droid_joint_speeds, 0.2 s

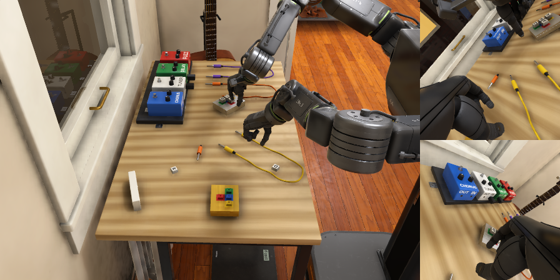R joints 121 24 -137 100 83 -77 130, 552 -203 124, 0 0 -100, 50 -87 0, 16, tips 12 20 104, 12 59 106, 5 36 62, -9 34 56, -18 33 50. L joints 105 27 -111 114 59 -57 77, 496 -1 122, 0 0 -100, -91 41 0, 15, tips 13 -20 104, 13 -59 106, 5 -36 63, -8 -34 55, -18 -33 50. Torso joints 664. Base. Camera 580 838 801, 4 -78 -63, -100 -4 -1

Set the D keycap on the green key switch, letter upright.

[0.05, 0.00, 0.01, 0.10, 0.00, -0.04, 0.07, 0.80, 0.000, 0.000, 0.000, 0.000, 0.000, 0.000, 0.000, 0.000, 0.000, 0.000, 0.000, 0.000, 0.000, 0.000, 0.000, 0.03, 0.06, 0.01, 0.11, -0.04, -0.03, 0.06, 0.81, 0.000, 0.000, 0.000, 0.000, 0.000, 0.000, 0.000, 0.000, 0.000, 0.000, 0.000, 0.000, 0.000, 0.000, 0.000, 0.000, -0.072, 0.087, -0.21]
